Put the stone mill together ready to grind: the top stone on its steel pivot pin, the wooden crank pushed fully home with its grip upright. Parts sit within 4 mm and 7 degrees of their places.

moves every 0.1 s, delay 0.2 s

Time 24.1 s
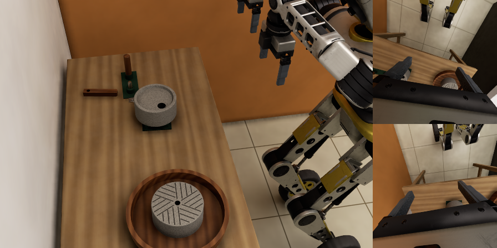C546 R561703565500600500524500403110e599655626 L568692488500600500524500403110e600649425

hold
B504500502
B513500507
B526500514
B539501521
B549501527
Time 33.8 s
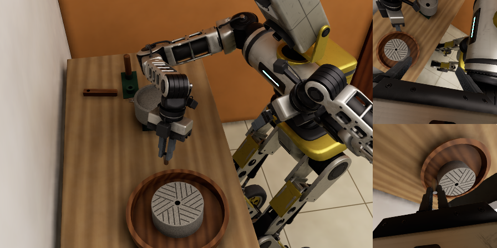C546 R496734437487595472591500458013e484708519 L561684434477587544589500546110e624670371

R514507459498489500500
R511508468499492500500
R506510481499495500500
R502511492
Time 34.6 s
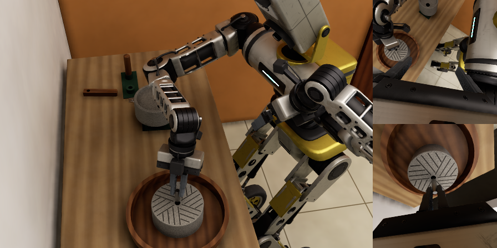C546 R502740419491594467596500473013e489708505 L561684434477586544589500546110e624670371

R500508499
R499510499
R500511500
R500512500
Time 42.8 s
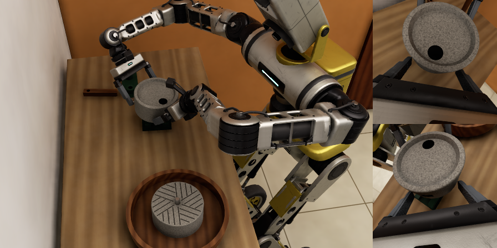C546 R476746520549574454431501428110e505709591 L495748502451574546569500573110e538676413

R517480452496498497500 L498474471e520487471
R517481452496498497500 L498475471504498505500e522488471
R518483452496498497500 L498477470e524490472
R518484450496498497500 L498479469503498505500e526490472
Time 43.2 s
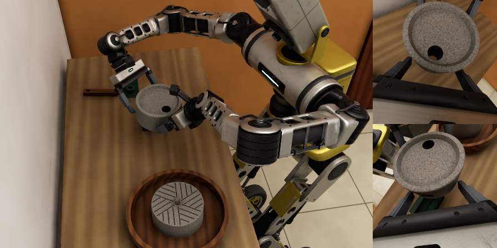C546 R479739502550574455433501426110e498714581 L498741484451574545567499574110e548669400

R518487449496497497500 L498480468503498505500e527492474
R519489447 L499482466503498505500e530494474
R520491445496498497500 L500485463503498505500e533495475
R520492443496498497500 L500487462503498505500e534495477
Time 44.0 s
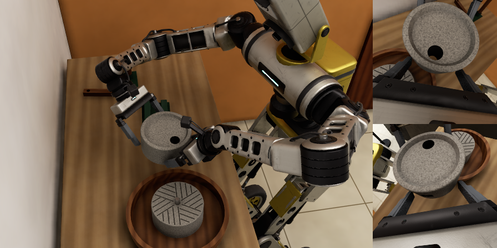C546 R485736465553573458436502423110e486719550 L505737449449574543563499578110e576660379

R521495442496497498500 L499489460502498506500e542538474
R522495443 L499490461502498506500
R522494446495498497500 L499490463
R521494451495498497500 L498489469502498506500
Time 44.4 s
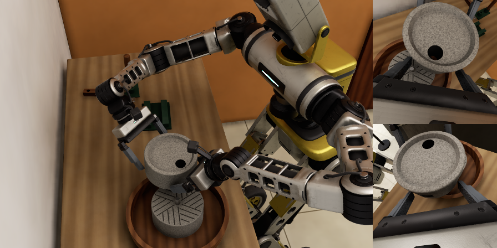C546 R488737442554574460439502421110e485718530 L509738426448574542561498579110e595674368

R520493458 L497490475502498506500
R518493467496498497500 L495490484
R517492474 L494490491
R516492482 L492489499
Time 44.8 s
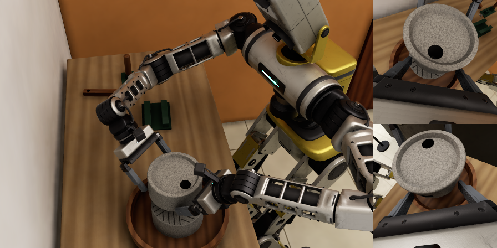C546 R490737430555574460440502420110e487715517 L511738414447574541560498580110e606680366

hold
hold
R515495491495499497500 L491493507501499506500
R516499490494499497500 L492497507
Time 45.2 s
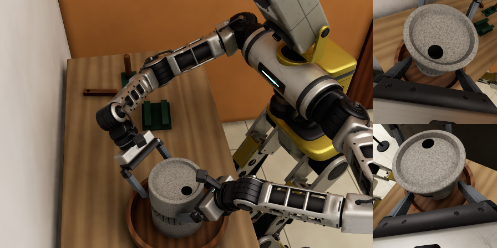C546 R491737428555573460440502420110e487714514 L512738412447574541560498580110e607681365

R516502491 L492499507501500505500
R516502491495499497500 L492499508501500505500
R515503491 L491500508
R515503491 L491500508
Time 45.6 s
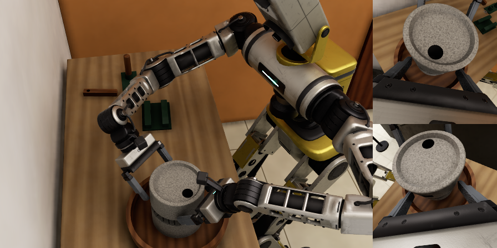C546 R491742427555573459440500420110e488717516 L512742412447575539560500580110e607682365

R515503491 L491500508
R514502491 L491500508
R514501491 L491498508
R514500491 L491498507
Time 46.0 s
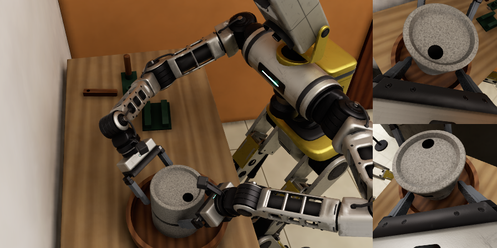C546 R491746427555573459440500420110e488719516 L513747412447575539560500580110e606683365

R513499492 L492498507
R512499492 L492499506
R512499492496499497500
hold
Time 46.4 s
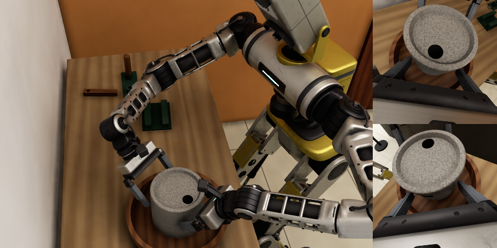C546 R491748427555572458440500420110e489720516 L513748412446574540560500580110e606684365

hold
R508499495 L495499504
R504499498 L497499502
R498498501 L500499499
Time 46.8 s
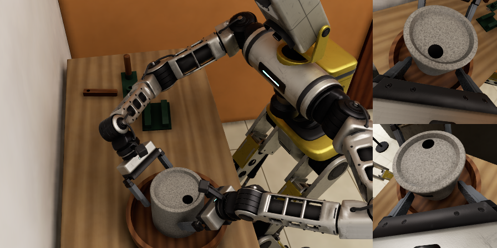C546 R491748427557571457440500420110e489720516 L513748412445573541560500580110e607685365

R492497506 L505498496
R484497514499499501500 L512496491
R480498522500499502500 L517492489
R478501532501497505500 L514482492
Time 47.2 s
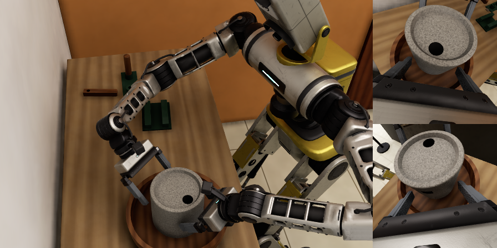C546 R488747430557570457441499419110e488720518 L515747410443572541560501580110e611686365

R477503541501496508500 L508470496
R476504548502495510500 L505459503
R475505550502494510460 L504453508
R475505550502494510460 L505450511
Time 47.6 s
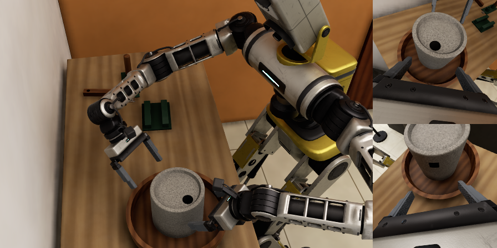C546 R477749451550578462447493415110e485719531 L520732408443572541559502580110e620686366

R475505550503494510460 L505450512e502484503
R475505550503494510467 L504452512e500484502
R475505550503493510500 L504457511e498486502
R475505550503493509500 L503468508e498491501
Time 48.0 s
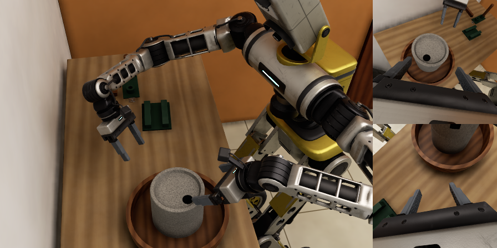C546 R467751470542585469455489411053e484716546 L522713413443572540559502580110e621680367

R475504549503493509500 L502479505500500500500e498493501
R474505549504494510500 L501489503
R474505550504494509500
R475504550504493509500
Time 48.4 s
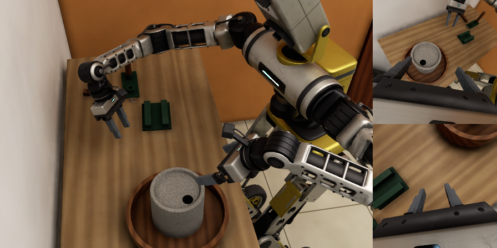C546 R457753492532592477466488407048e486713559 L523703415443572540559502580110e620677368

R475504550504493509500
R474504550504493509500
R474504550504493509500
R474504550505493509500
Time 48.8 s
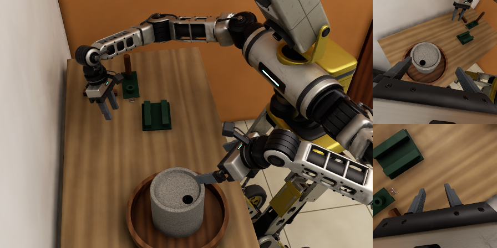C546 R446755515521597485478490403048e489709569 L523703415443572541559502580110e620677368

R474504550505493509500
R475504549505493509500
R475504549505493508500
R477506545505494507500
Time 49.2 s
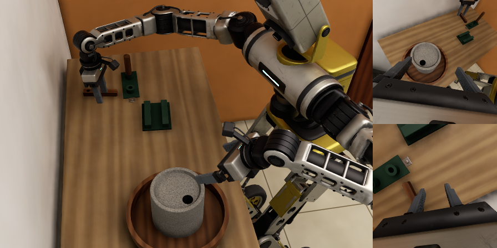C546 R435757537509599494489495401048e492707576 L523703415443572541559502580110e620677368

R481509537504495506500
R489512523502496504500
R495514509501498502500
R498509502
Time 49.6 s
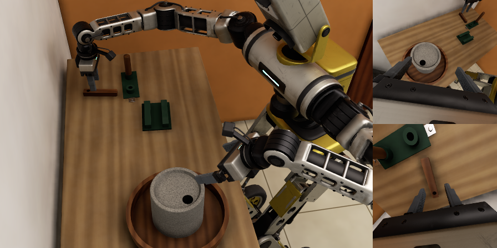C546 R427761553501600499498499400048e494706579 L523703415443572540559502580110e620677368

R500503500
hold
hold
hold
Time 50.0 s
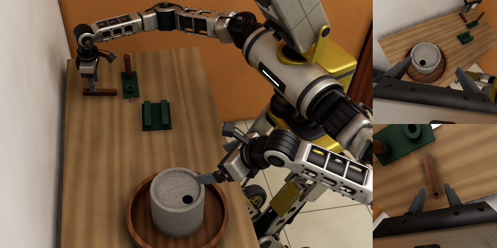C546 R427763554500600500498500400048e494707579 L523703415443572540559502580110e620677368

hold
R496500504500499500500
R492500509500497500500
R489500514500496500500
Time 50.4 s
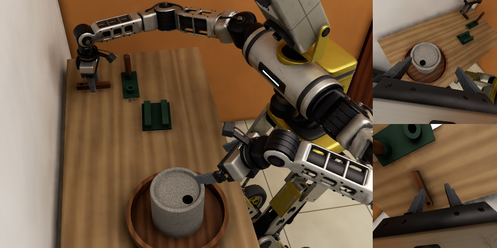C546 R426763554500600500498500400048e494707578 L523703415443572540559502580110e620677368

R487500516500495500500
R488500514500495501500
R491500510500496501500
R495500506
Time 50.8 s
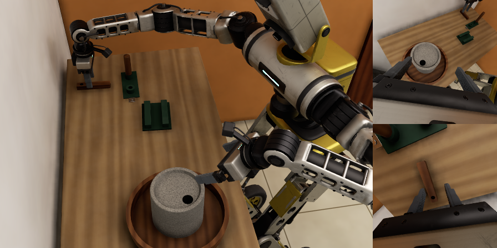C546 R421763561500600500506500400048e492706575 L523703415443572540559502580110e620677368

hold
hold
hold
R499505501500499499500e498497497
R498511503e498491497
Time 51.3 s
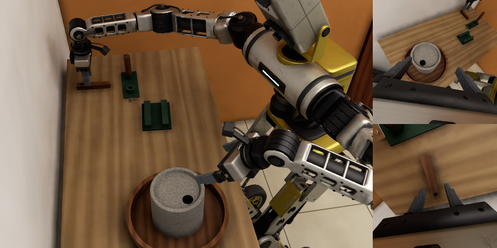C546 R420763562500600500507500400048e491706574 L523703415443572540559502580110e620677368

R498514502e498488498
R500516502500500501500e498493500
R500514501
R501511500
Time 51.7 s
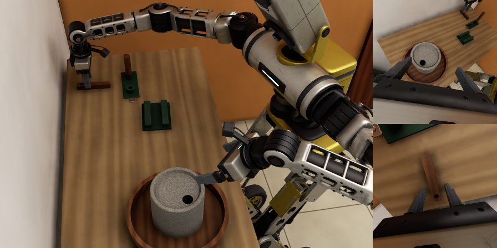C546 R419768563500600500508500400048e490703573 L523703415443572541559502580110e620677368

hold
R500501500
hold
hold
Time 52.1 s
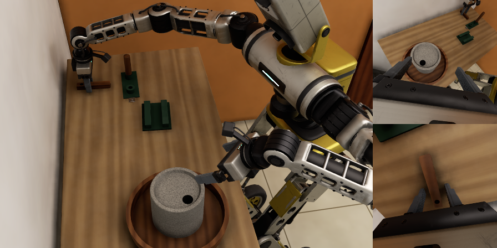C546 R420771563500600500508500400048e490703573 L523703415443572540559502580110e620677368

R500500499501500500460
R500500499501500500460
R500500500500500500469
hold
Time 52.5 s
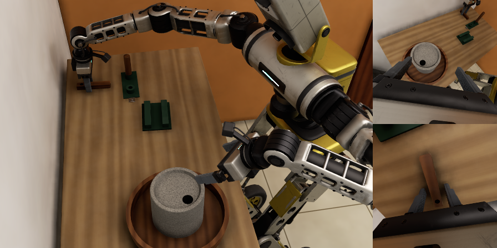C546 R419771563500600501508501400021e490703573 L523703415443572541559502580110e620677368

hold
hold
R500491500
R501483498
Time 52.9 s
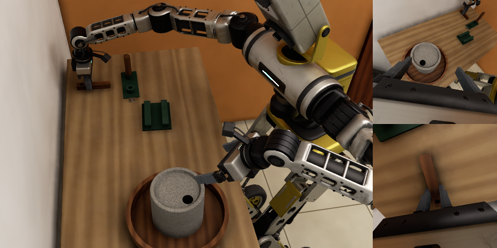C546 R419771563500600500508500400021e490703573 L523703415443572540559502580110e620677368

R504481492500502500500
R508483485500504500500
R514485472500507500500
R519488460500510500500
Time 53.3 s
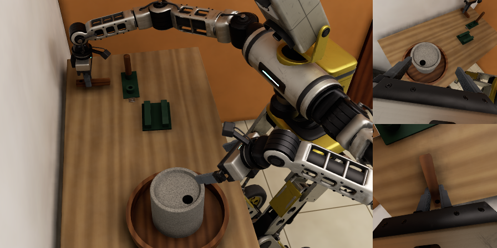C546 R421765561500600500506500400021e491700576 L523703415443572541559502580110e620677368

R522490455500511500500
R523491454500511499500
R524491454499511499500
R524491454499512500500
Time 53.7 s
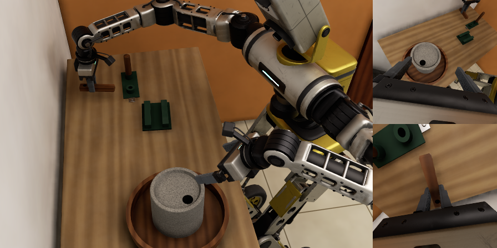C546 R429760543499600501492501400021e492699577 L523703415443572541559502580110e620677368

R523490454500512500500
R522490453500511499500
R522491453499511499500
R523491454500512500500
